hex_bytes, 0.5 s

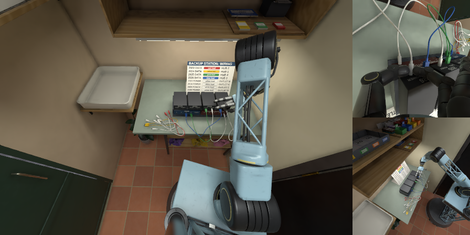R 399 793 592, -50 86 -6, -87 -50 1, 5, tips 0 -16 158, 30 121 160, 0 13 160, -30 126 155. Base. Camera 896, 0 83 55, 100 0 0

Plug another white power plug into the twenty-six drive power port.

800800800800800800D3180077880180081C7E68008817FF800800800800800800
